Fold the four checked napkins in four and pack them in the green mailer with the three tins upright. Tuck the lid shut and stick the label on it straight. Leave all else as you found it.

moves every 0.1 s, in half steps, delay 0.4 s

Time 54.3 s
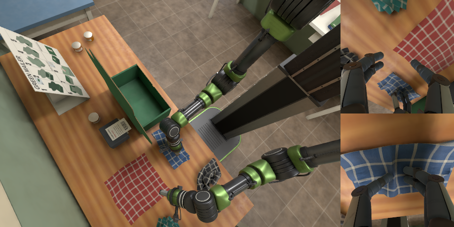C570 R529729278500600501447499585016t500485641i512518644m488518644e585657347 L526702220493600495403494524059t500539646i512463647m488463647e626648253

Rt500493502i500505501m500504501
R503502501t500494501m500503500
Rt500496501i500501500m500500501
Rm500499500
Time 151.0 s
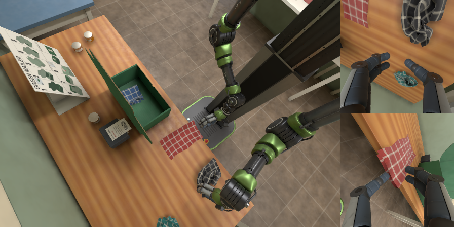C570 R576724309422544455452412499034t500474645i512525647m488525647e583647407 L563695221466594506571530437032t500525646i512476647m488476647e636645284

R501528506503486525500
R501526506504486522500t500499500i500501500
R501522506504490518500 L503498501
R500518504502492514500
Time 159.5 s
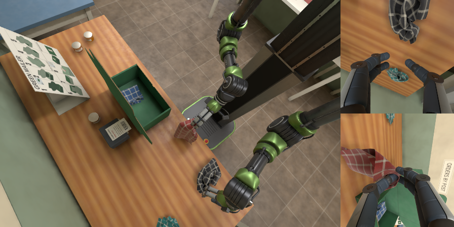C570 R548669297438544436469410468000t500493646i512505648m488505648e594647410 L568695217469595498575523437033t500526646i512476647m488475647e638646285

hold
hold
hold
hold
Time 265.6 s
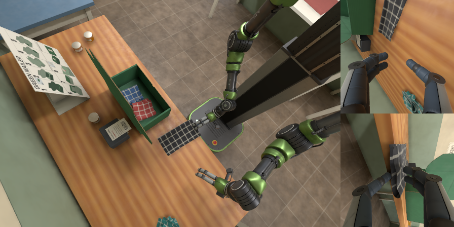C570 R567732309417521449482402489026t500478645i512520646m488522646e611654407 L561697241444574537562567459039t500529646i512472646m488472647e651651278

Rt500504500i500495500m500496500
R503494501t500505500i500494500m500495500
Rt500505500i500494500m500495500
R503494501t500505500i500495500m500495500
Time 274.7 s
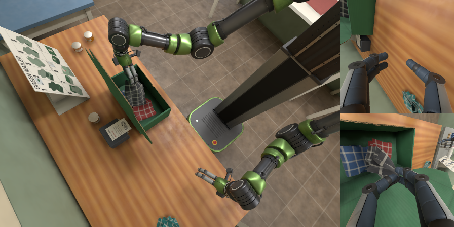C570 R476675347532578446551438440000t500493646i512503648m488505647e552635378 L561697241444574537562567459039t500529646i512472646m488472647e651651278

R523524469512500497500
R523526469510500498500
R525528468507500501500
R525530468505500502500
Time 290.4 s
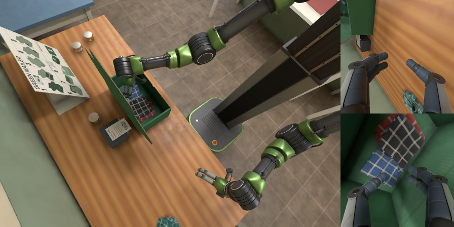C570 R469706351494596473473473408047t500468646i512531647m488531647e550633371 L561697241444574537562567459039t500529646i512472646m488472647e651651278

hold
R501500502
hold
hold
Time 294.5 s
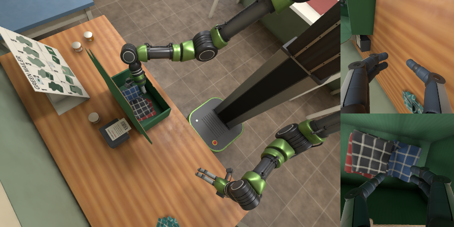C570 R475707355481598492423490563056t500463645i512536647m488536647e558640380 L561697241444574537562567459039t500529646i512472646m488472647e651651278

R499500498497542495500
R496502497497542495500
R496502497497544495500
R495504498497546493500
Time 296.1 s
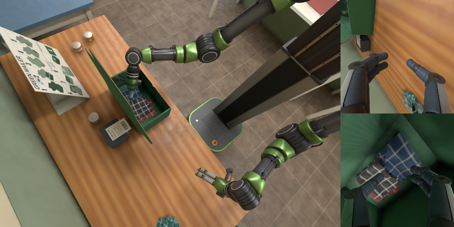C570 R470711353492600500512501599058t500462645i512536647m488537646e562643381 L561697241444574537562567459039t500529646i512472646m488472647e651651278

R491508495500536496500
R494508496500534496500
R492506497498530496500
R494504496498528496500
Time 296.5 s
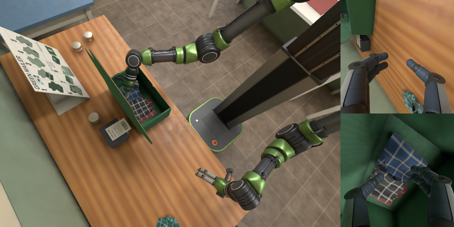C570 R468713352496600500536502593058t500462645i512537647m488537646e561642380 L561697241444574537562567459039t500529646i512472646m488472647e651651278

R494504496499526498500t500499500m500501500
R496504497499522498500
R497504499499518498500
hold
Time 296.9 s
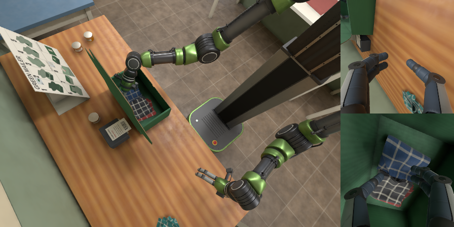C570 R466714352499600500552501585058t500462645i512537647m488537646e561642379 L561697241444574537562567459039t500529646i512472646m488472647e651651278

hold
R502498499500502500500
hold
hold
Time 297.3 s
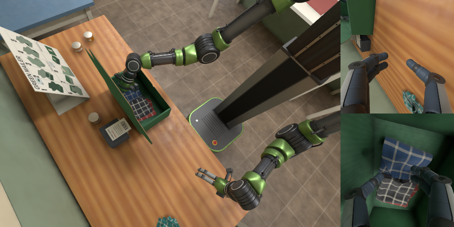C570 R465715351500600499561500579059t500461645i512537647m488537646e560641379 L561697241444574537562567459039t500529646i512472646m488472647e651651278

hold
R503508501
R502520499
R501534497
R498538496
R498538496
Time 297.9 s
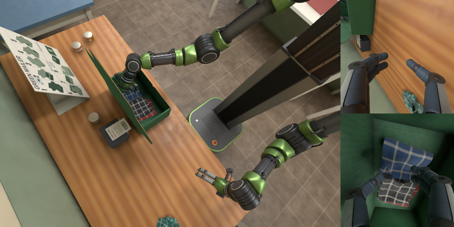C570 R465715351500600499562500578059t500461645i512537647m488537646e560641378 L561697241444574537562567459039t500529646i512472646m488472647e651651278

R501532497
R502520499
hold
hold
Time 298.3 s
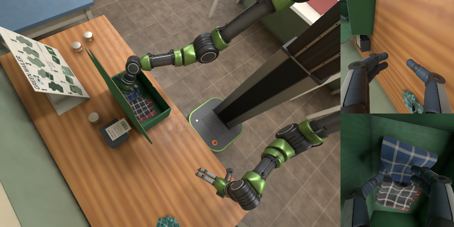C570 R465721351500600499562500578059t500461645i512537647m488537646e557639378 L561697241444574537562567459039t500529646i512472646m488472647e651651278

hold
hold
hold
Rt500503500i500498500m500498500
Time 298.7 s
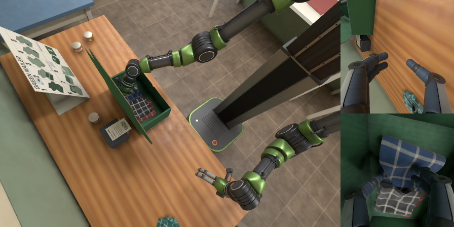C570 R465725351500600499562500578059t500461645i512537647m488537646e556639378 L561697241444574537562567459039t500529646i512472646m488472647e651651278

R502498499t500508499i500494499m500494499
Rt500513498i500490499m500490499
Rt500513498i500490499m500490499
Rt500508499
Rt500503500i500496500m500496500
Rt500498500i500500501m500500501
Rt500493502i500504501m500504501
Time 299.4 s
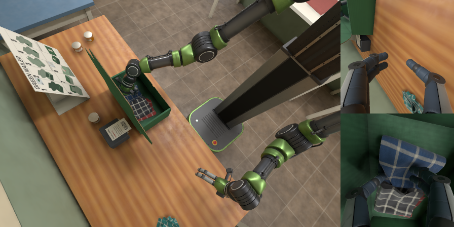C570 R465725351500600499562500578043t500470644i512531646m488531646e556638378 L561697241444574537562567459039t500529646i512472646m488472647e651651278

Rt500491502i500507501m500507501
hold
hold
Rt500498500
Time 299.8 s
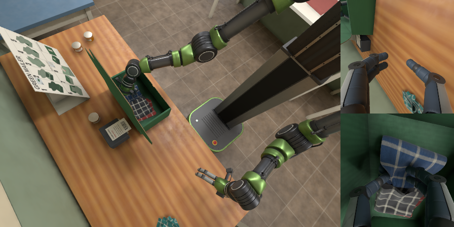C570 R465725351500600499562500578035t500474644i512526646m488527646e556638378 L561697241444574537562567459039t500529646i512472646m488472647e651651278

hold
Rt500501500i500499500m500499500
Rt500506499i500496499m500496499
Rt500511498i500492499m500493499
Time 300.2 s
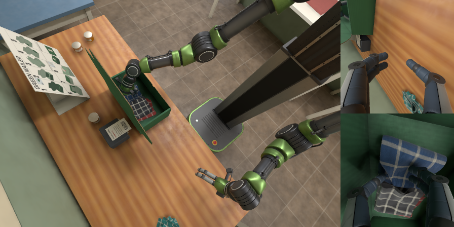C570 R465725351500600499562500578050t500466646i512532647m488533647e556638378 L561697241444574537562567459039t500529646i512472646m488472647e651651278

Rt500513497i500490498m500490498
Rt500511497i500491498m500491498
Rt500506499i500494499m500494499
Rt500494503i500503502m500502502
Rt500492503m500504502
R502496499t500496502i500503502
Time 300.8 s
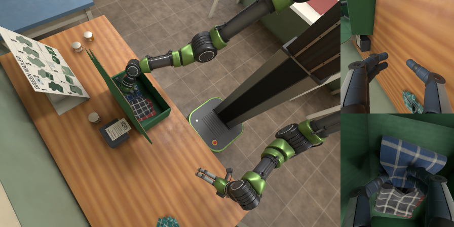C570 R465725351500600499562500578031t500477643i512524645m488525645e556638378 L561697241444574537562567459039t500529646i512472646m488472647e651651278

Rt500499500m500500501
Rt500503500i500497500m500496500
Rt500504499i500496499m500497499
Rt500509498i500492498m500493498
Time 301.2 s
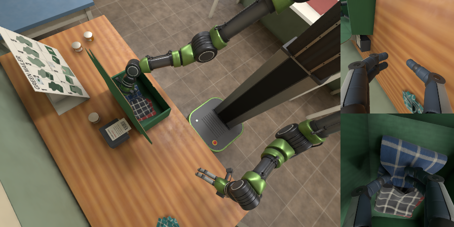C570 R465725351500600499562500578033t500474645i512525647m488525646e556638378 L561697241444574537562567459039t500529646i512472646m488472647e651651278

Rt500513496i500489497m500491497
Rm500492498
Rt500508497i500493498m500493498
Rt500502500i500497500m500497500
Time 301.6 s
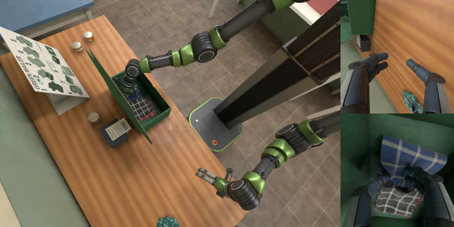C570 R465725350500600499562500578026t500479645i512521646m488522646e556638377 L561697241444574537562567459039t500529646i512472646m488472647e651651278

Rt500493504i500505503m500505503
R502498499t500496503i500502502m500503502
Rt500496503i500502502m500502502
Rt500501500i500499500m500499500
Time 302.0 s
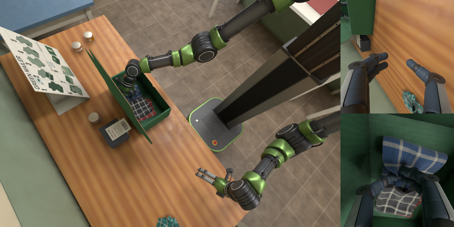C570 R465725350500600499562500578006t500490641i512512644m488513644e556638377 L561697241444574537562567459039t500529646i512472646m488472647e651651278

Rt500506498i500495498m500495499
Rt500502501i500498501m500496501
Rt500499500i500500501m500501500
Rt500502500i500497500m500498500
Rt500501500i500499500m500499500
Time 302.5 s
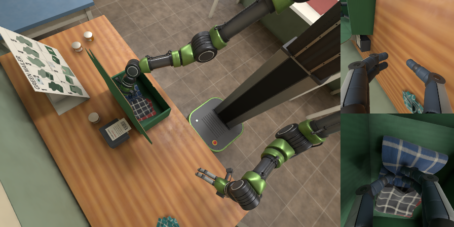C570 R464725350500600499562500578014t500485645i512515646m488516646e556638377 L561697241444574537562567459039t500529646i512472646m488472647e651651278

Rt500505499i500496498m500495499
Rt500499501i500501500m500500501
Rt500502499i500497499m500498499
Rt500506497i500493498m500495498
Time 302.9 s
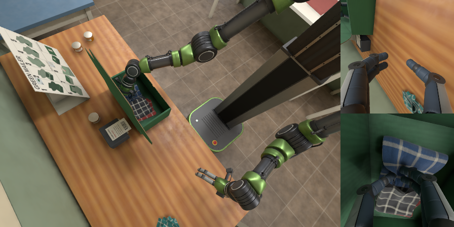C570 R464725350500600499562500578007t500488644i512511646m488513646e556638377 L561697241444574537562567459039t500529646i512472646m488472647e651651278

Rt500510496i500491497m500492497
hold
Ri500495498m500495498
Rt500505498i500494498
Rm500497499
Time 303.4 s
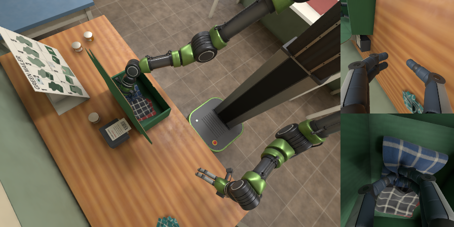C570 R464725350500600499562500578000t500492643i512507645m488509645e556638377 L561697241444574537562567459039t500529646i512472646m488472647e651651278

hold
Rt500505498
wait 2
R501490502i500493498m500497499
R500484504
R500476509
R501472511t500506497
R501468511i500493497m500497499
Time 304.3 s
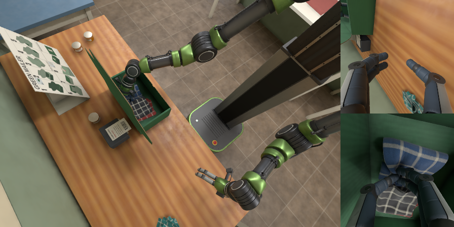C570 R464725350500600499562500578000t500495642i512506645m488505644e556638377 L561697241444574537562567459039t500529646i512472646m488472647e651651278

R500468509
R499472507
R501476506
hold
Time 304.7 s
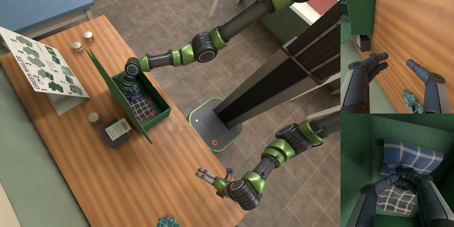C570 R464721352500600499562500578000t500495642i512505645m488504644e557639378 L561697241444574537562567459039t500529646i512472646m488472647e651651278

hold
hold
hold
R501482506500498500500
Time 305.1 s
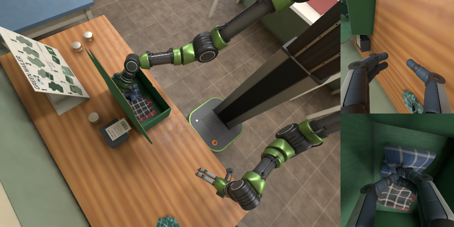C570 R464717353500600499562501578000t500495642i512505645m488504644e558640379 L561697241444574537562567459039t500529646i512472646m488472647e651651278

R499466512500496500500
R498450519500492500500
R499440521500490500500
R500434522500490500500
R500430520500488500500
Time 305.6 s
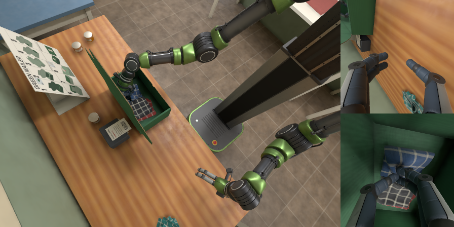C570 R463715353500600499562500579000t500495642i512505645m488504644e558640379 L561697241444574537562567459039t500529646i512472646m488472647e651651278

R503428516499488503500
R505426511497488504500
R509424509497488504500
R511422508497486504500
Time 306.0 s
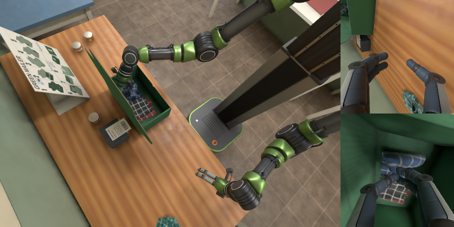C570 R463706357500600499558500582000t500495642i512505645m488504644e559641381 L561697241444574537562567459039t500529646i512472646m488472647e651651278

R511420510496484506500
R512420507496484506500
R512422507496484506500
R512424506496484506500
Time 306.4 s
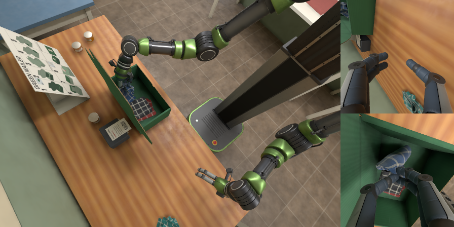C570 R463694359498600498551503586000t500495642i512505645m488504644e560642382 L561697241444574537562567459039t500529646i512472646m488472647e651651278

R512426506497482508500
R512426503499480512500
R515428499500478513500
R518430496501478515500
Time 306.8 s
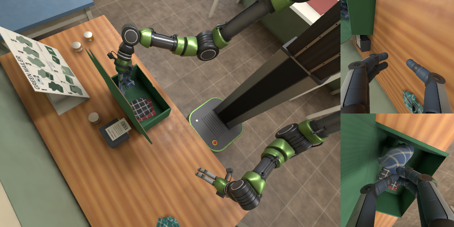C570 R465681360495600496543506590000t500495642i512505645m488504644e561642383 L561697241444574537562567459039t500529646i512472646m488472647e651651278

R517440494502480513500
R515450495501484511500
R509468496501488506500
hold
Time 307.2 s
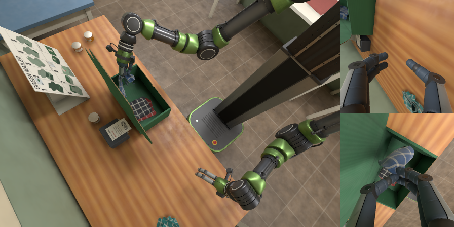C570 R466669360489599494532509594000t500495642i512505645m488504644e561642384 L561697241444574537562567459039t500529646i512472646m488472647e651651278

hold
hold
hold
hold
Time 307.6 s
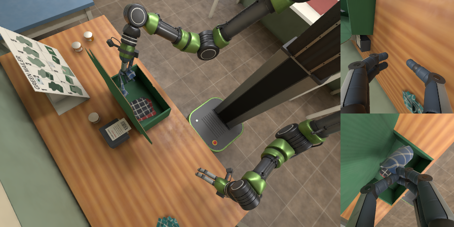C570 R468662359483598493523510597000t500495642i512505645m488504644e561642384 L561697241444574537562567459039t500529646i512472646m488472647e651651278

hold
hold
hold
hold
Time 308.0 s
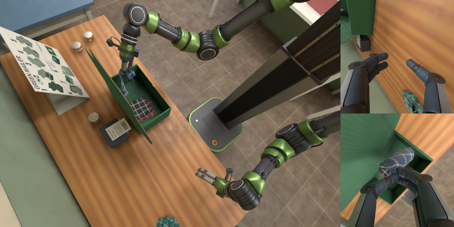C570 R468662359483598493522510597000t500495642i512505645m488504644e561642384 L561697241444574537562567459039t500529646i512472646m488472647e651651278

hold
hold
hold
hold
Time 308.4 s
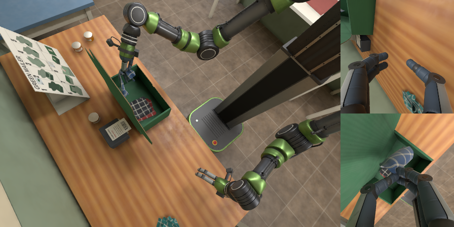C570 R468662359483598493522510597000t500495642i512505645m488504644e561642384 L561697241444574537562567459039t500529646i512472646m488472647e651651278

hold
hold
hold
R511476499499498507500 L505500497500492500500
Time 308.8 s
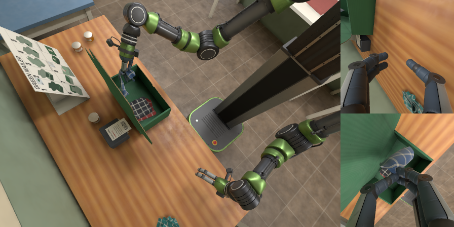C570 R468662359483598493522510597000t500495642i512505645m488504644e561642384 L561697241444574537562567459039t500529646i512472646m488472647e651651278

R517454499495494513500 L506500495502484499500
R525432497494490520500 L507502492502474499500
R529424495493486523500 L508502489504470498500
R532428494491484524500 L507502488503468496500
R537436494491484524500 L507502488503464496500
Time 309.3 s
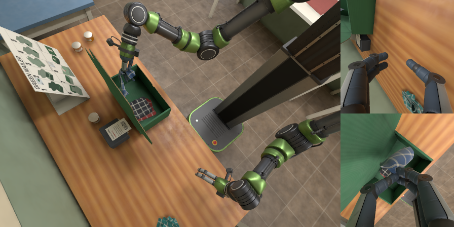C570 R469659359481598492521512597000t500495642i512505645m488504644e562643384 L561697240443575535564567461039t500529646i512472646m488472647e652651279

R540452492492484521500 L507502488503462496500
R548466488493484519500 L507504488503460496500
R559480485496484515500 L508504485503458496500
R571490482499482512500 L508504485503456496500
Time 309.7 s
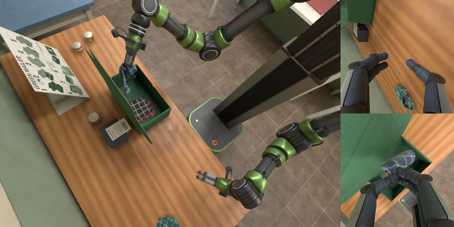C570 R473647358468594486511518598000t500495642i512505645m488504644e565645385 L562697238439575526571566475039t500529646i512472646m488472647e653652280

R582496477501482511500 L510504484503456496500
R591498472501482511500 L510504484503454496500
R599498471500484509500 L508504485505454496500
R604498468500484509500 L508504485505452496500
